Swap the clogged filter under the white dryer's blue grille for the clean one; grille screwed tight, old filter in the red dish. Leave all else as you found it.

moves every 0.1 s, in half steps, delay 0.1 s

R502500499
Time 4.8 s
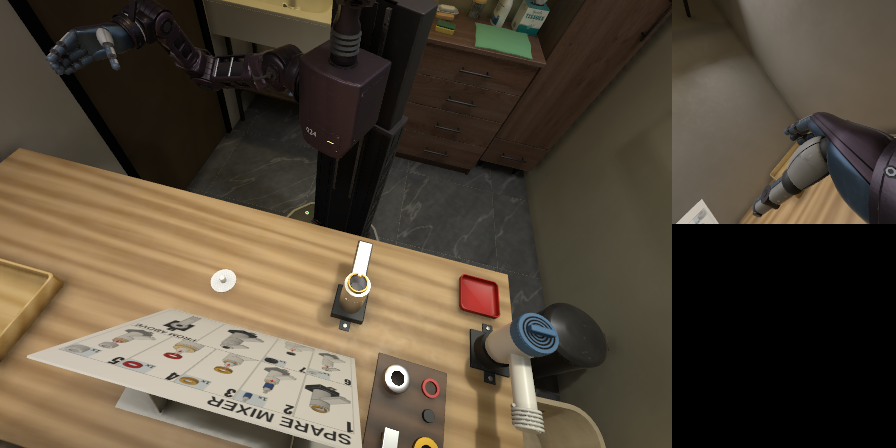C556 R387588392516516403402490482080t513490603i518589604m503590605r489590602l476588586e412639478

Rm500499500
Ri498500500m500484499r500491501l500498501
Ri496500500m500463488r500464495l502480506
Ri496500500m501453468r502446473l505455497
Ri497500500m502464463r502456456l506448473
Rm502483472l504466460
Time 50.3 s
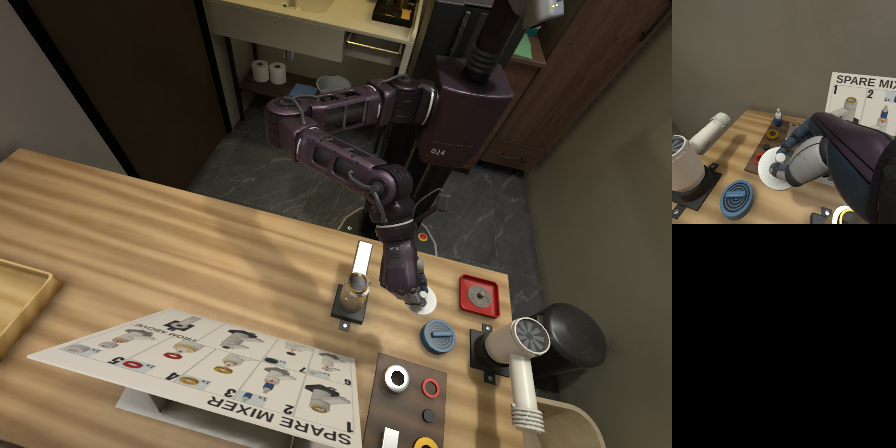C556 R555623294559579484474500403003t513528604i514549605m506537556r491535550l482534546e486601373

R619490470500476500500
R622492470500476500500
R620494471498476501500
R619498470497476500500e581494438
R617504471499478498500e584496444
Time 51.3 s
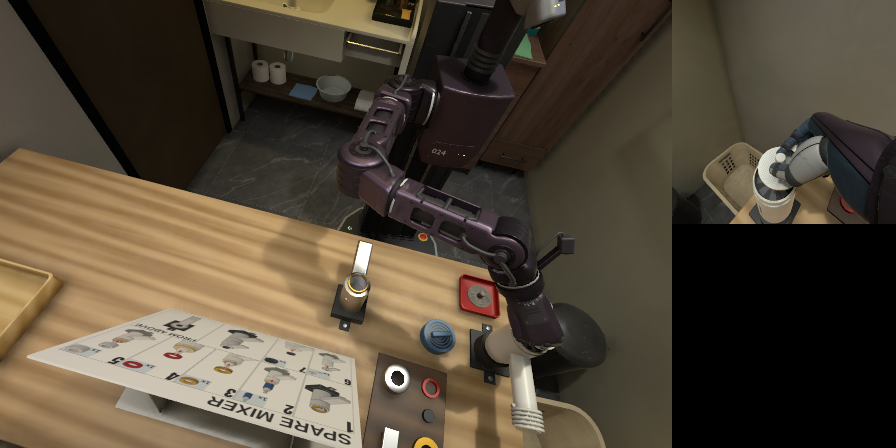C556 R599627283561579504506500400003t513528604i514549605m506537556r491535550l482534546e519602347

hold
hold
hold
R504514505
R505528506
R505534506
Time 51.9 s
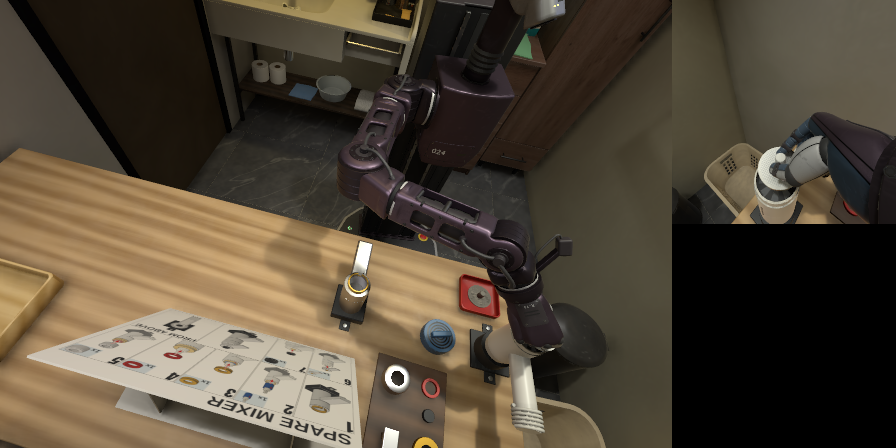C556 R599630284561579504506500400003t513528604i514549605m506537556r491535550l482534546e518604347

R503526503t502505499l500500499
R503520503
R503516503
hold
hold
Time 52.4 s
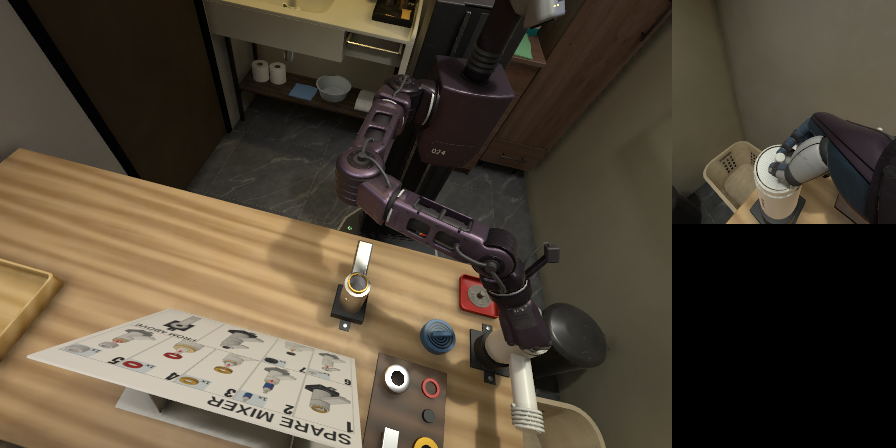C556 R600635284561579504506500400003t514527604i514549605m506537556r491535550l482534545e518607347

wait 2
R501500502t500504499i500496499
Rt500501500i500499500
Rt500499500i500501500
Rt500497500i500503500
Rt500495500i500505500
Rt499494500i499507500m500500502r500500502l500500501
Rt499496500m500501503r500498503l500500503
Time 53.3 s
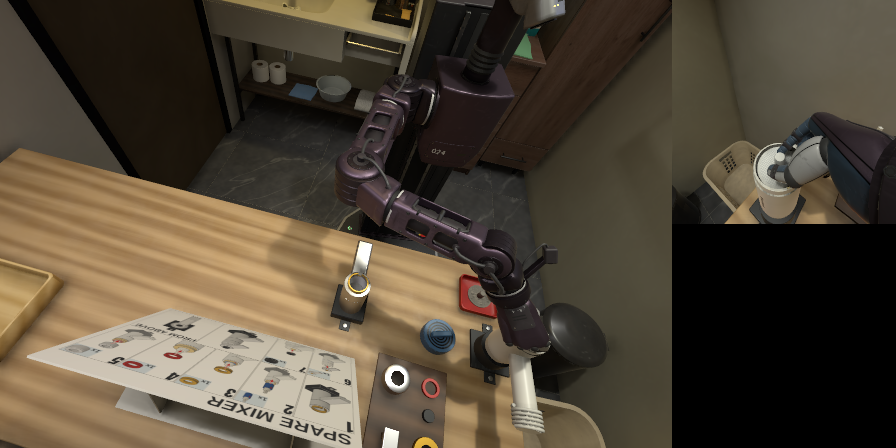C556 R599635284561579504506500400011t514523605i513554605m506537556r491535550l482534545e518607347

Rm500499505
R503496503t499496500i500505500r500499503
R503486503t499484500i500516500m500499503l500500501
R503474503498500501500t500474500i500526500l500500501
R497470503498500504500t500474499i500524499m499500502r500501501l500500501
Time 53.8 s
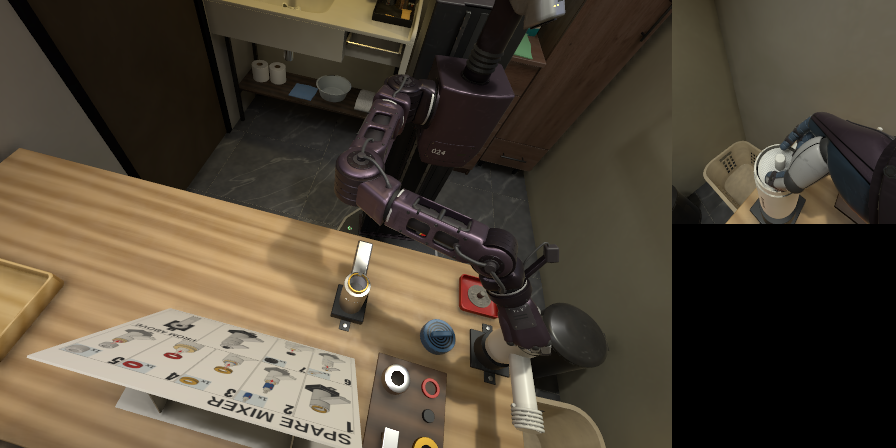C556 R600633284561579503506500400034t513507605i513572606m506537561r492533554l481534548e518606347

R491474505499500508500t500482498i500517498
R480486507500500513500m500500501r500501501l501500501e492474506
R469496510500502516500r500500501
R458508512500502521500
R452516515500500524500l500499501
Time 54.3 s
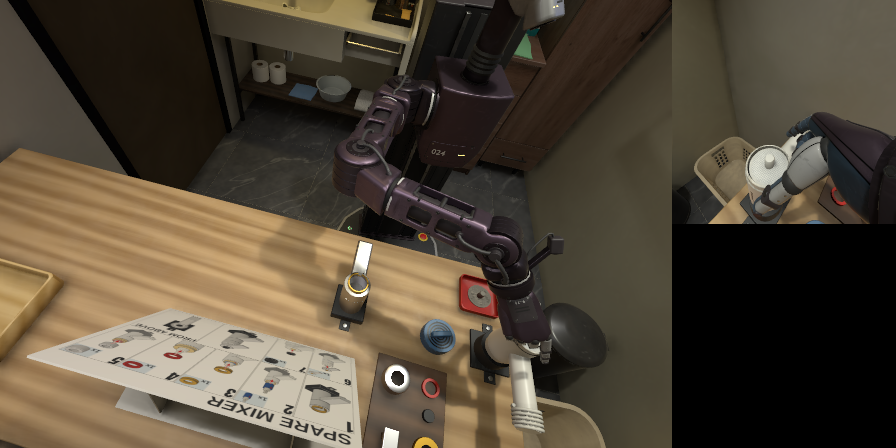C556 R593630285552585503505500400060t512490603i513589604m505536563r492534555l482534549e515601349

R451524516499500527500
R453528516499500527500
R455534515498502528500
R458538512498502528500
R461542513499500527500
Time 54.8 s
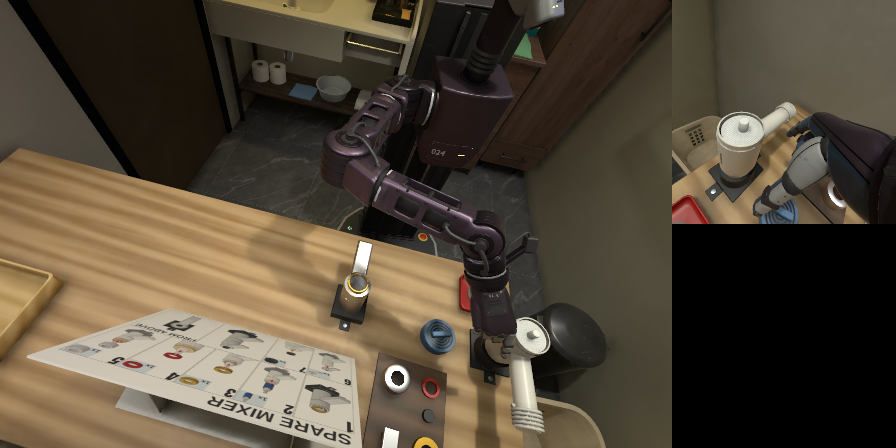C556 R579639289530595501504500400060t512490603i513589604m505536563r492534556l482533550e510600352

R464544510499500527500e491498505
R468548512499500527500e498496501
R472548511499502527500
R479550510498502525500
R484550506500502524500
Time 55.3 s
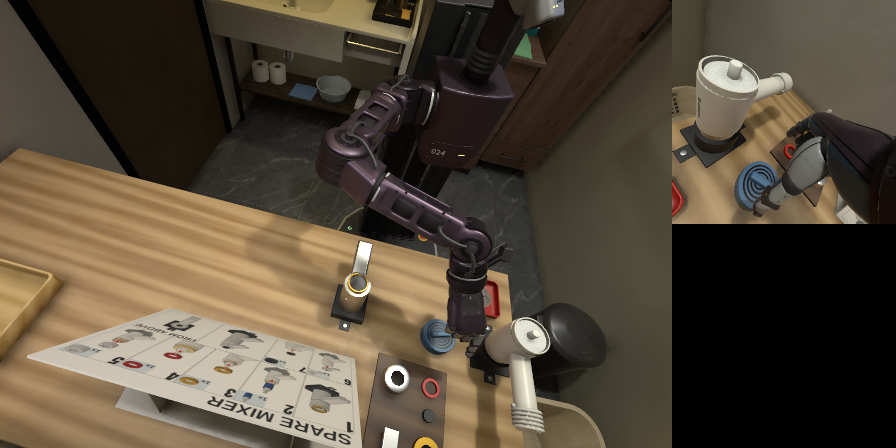C556 R571651291509600500503500400060t512490603i513589604m505536563r492534556l482533550e510600352

R493548504498500520500
R497540503500500516500
R501524502
R501508502
hold
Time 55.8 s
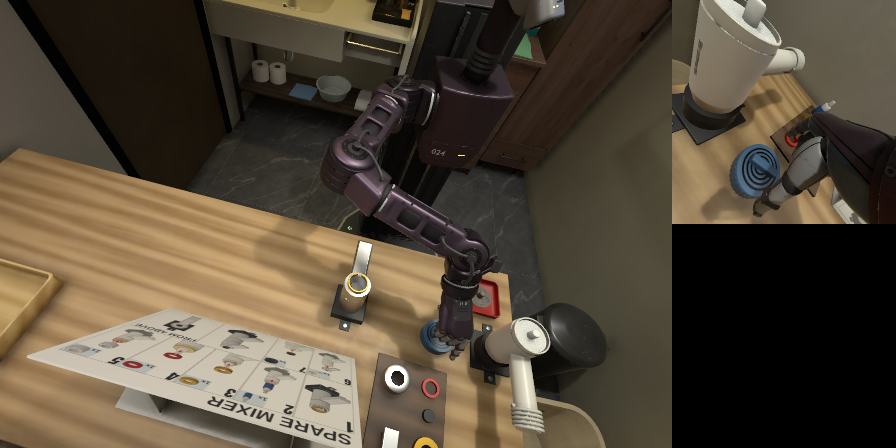C556 R570658291500600500503500400060t512490603i513589604m505536563r492534556l482533550e512603351

hold
hold
R505524503
R508550506t500501500i500499500
R508560506
R505548503
